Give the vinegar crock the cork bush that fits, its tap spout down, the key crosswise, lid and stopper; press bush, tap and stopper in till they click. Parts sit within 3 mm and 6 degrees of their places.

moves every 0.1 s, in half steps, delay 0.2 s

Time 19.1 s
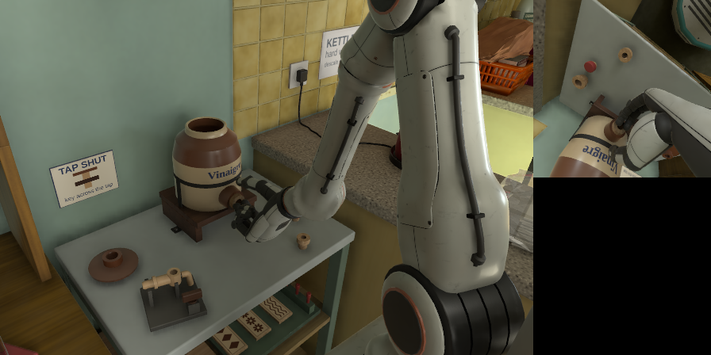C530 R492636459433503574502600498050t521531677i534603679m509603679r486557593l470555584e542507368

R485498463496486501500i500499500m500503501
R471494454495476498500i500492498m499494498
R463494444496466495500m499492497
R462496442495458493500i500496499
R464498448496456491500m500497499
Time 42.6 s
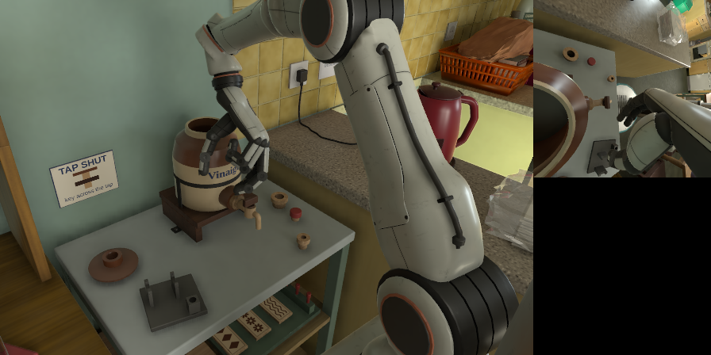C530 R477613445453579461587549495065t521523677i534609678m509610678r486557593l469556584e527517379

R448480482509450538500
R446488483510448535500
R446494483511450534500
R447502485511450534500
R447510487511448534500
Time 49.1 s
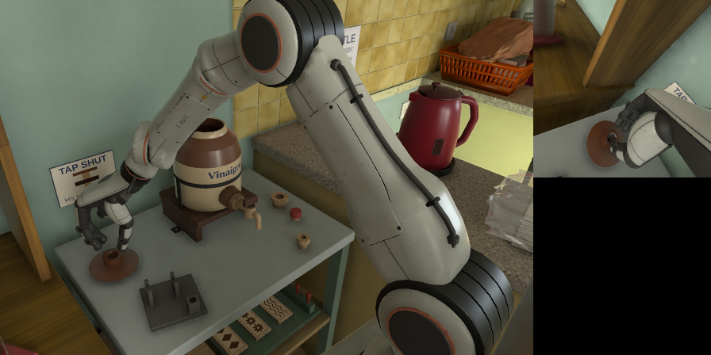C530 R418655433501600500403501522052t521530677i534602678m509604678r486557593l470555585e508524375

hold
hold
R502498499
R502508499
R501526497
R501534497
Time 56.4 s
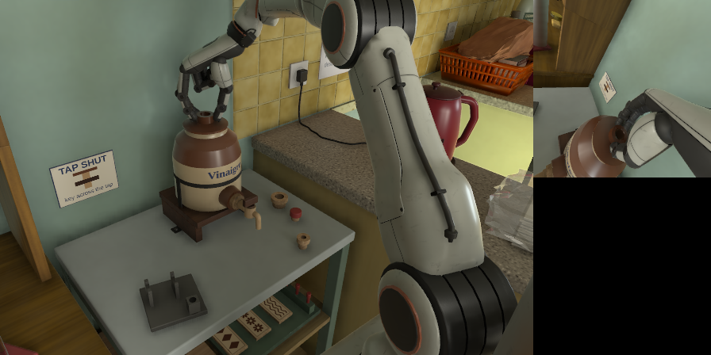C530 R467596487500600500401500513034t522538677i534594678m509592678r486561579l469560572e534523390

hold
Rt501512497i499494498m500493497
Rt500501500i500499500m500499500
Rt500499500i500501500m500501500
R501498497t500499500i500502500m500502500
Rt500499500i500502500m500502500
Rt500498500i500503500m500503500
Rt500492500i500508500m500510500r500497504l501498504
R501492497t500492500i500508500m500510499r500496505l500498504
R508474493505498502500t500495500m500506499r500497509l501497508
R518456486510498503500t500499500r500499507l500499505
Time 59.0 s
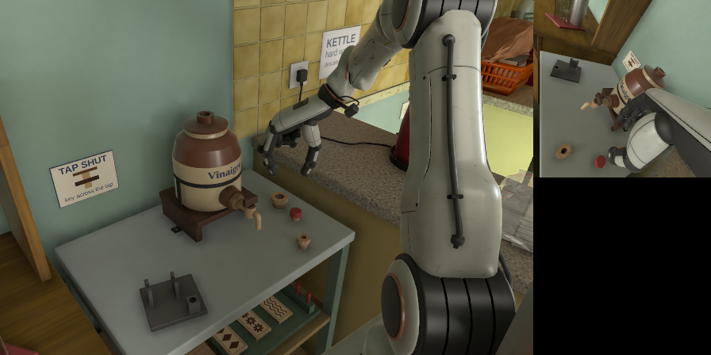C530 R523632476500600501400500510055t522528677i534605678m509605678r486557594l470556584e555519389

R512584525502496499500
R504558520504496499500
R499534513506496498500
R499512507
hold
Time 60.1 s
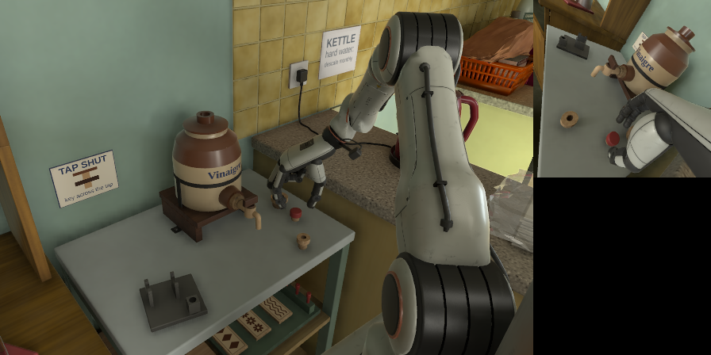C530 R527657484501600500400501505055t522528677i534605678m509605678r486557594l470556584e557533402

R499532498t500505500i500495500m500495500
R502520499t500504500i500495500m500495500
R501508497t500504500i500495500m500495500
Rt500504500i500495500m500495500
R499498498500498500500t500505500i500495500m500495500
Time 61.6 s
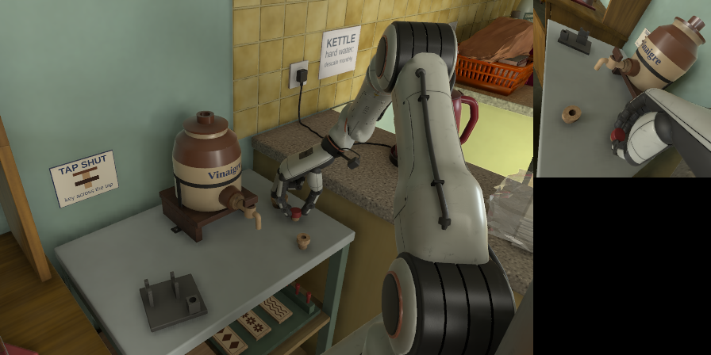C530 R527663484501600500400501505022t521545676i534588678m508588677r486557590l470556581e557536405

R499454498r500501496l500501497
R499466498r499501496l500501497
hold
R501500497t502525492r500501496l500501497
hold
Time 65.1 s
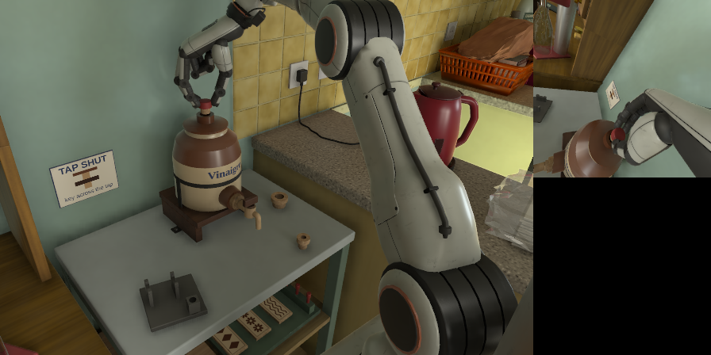C530 R468588487500600500400500496021t521545676i534588678m508588677r486560580l469559572e533528395

R501526497
R502528499
R502540499
R502548499
R502548499
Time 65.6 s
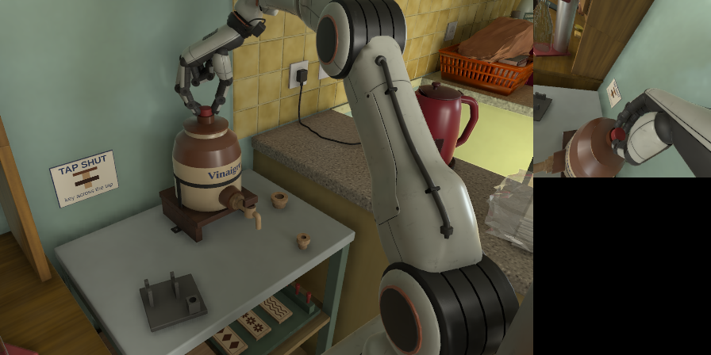C530 R468592487499600501400499496021t521545676i534587677m508588677r486560580l469559572e533528395

hold
R500548500497498497500
hold
hold
R502534499
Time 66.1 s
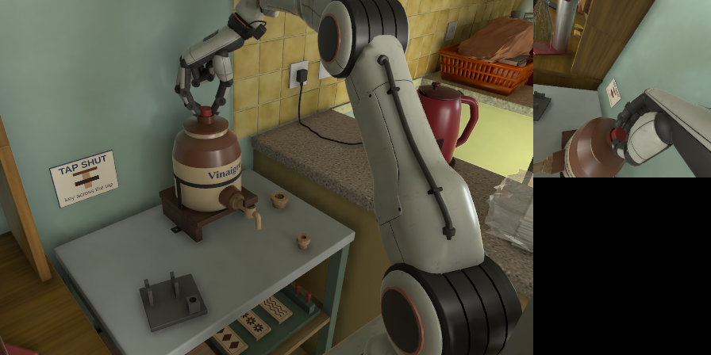C530 R468592487499600502400499496021t521545676i534587677m508587677r486560580l469559572e533528395

R502524499
R502512499
R502502499
R502496499
R501490497
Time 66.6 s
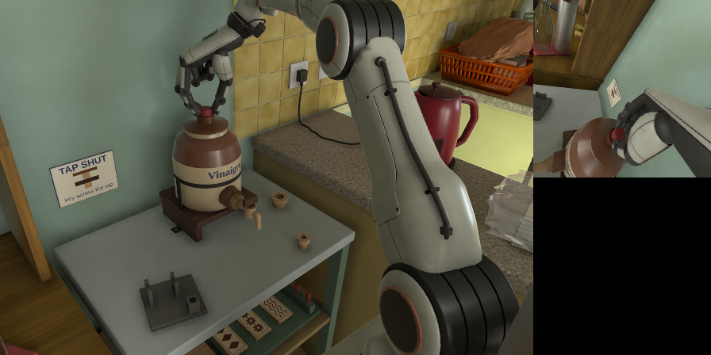C530 R468591487500600500400500495021t521545676i534587678m508588677r486560580l469559572e533529395

R501490497
R501490497
hold
hold
hold
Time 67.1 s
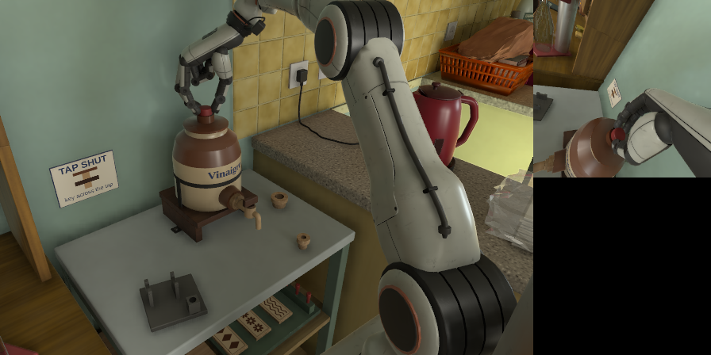C530 R468591487500600500400500495021t521545676i534588678m508588677r486560580l469559572e533529395

R501500497t502518495i498491498m500491497
R501504497t501505499i500497499m500497499
Rt500499500i500501500m500501500
R501500497t500499500
Rt500499500i500502500m500502500
Rt500498500i500502500m500502500
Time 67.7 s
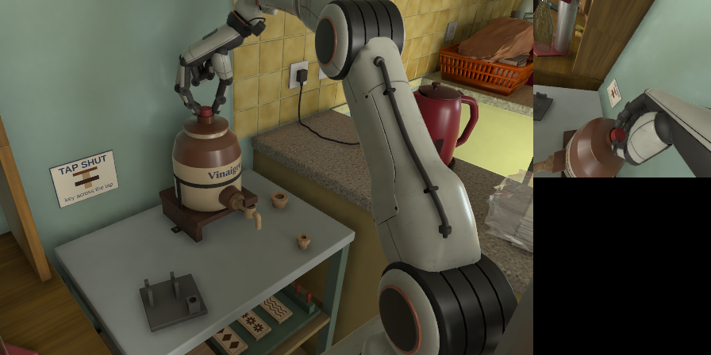C530 R468591487500600500400500495027t521542676i534590678m508590678r486560580l469559572e533528395

R501498497t500494500i500507500m500507500r500499502l500499502
R501494497t500488500i500512500m500512500r500499505l501498505
R501478497t500485500i500515500m500515500r500499505l502496506
R501462497t500488500i500511500m500511500r500498509l501498507
R505442491
R510430483r500499506l500500505
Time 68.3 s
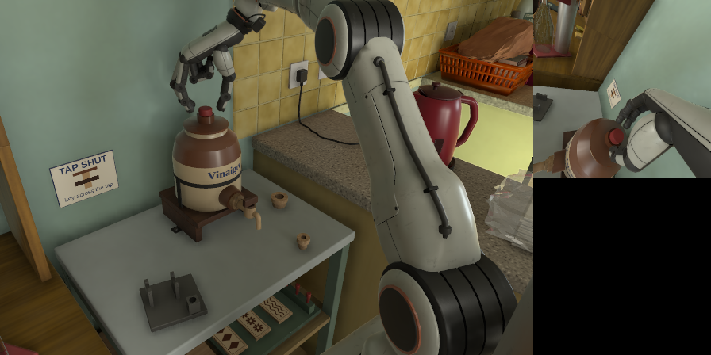C530 R468587487500600500400500495058t521527677i534606678m508607678r486558587l470556579e533528395

R518424469
R523432461r500500502
R522452459l501500501
R519470467
R512486480
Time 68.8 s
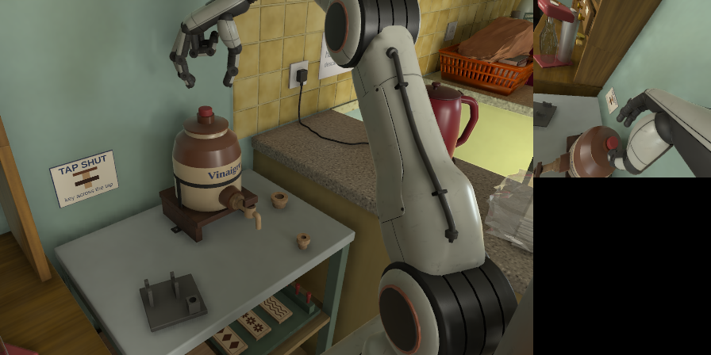C530 R472570479500600501400500495063t521524676i534608678m508608678r486557593l470555584e536521388

hold
hold
hold
hold
hold
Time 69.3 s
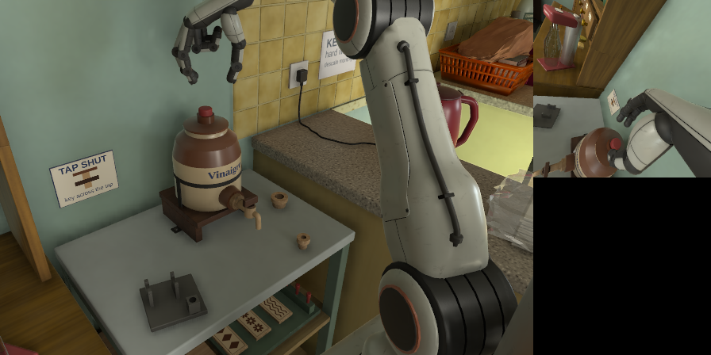C530 R473568477500600500400500495063t521524676i534608678m508608678r486557593l470555584e537519386

hold
hold
hold
hold
hold
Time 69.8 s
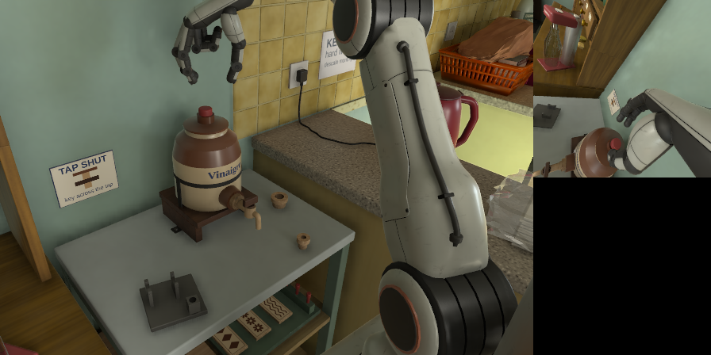C530 R473568477500600500400500495063t521524676i534608678m508608678r486557593l470555584e537519386

hold
hold
hold
hold
hold
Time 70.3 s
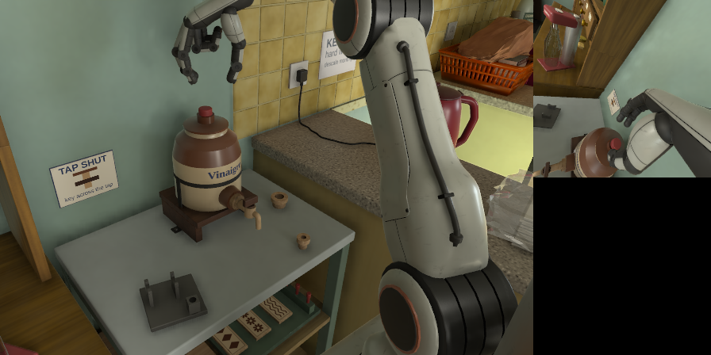C530 R473568477500600500400500495063t521524676i534608678m508608678r486557593l470555584e537519386

done
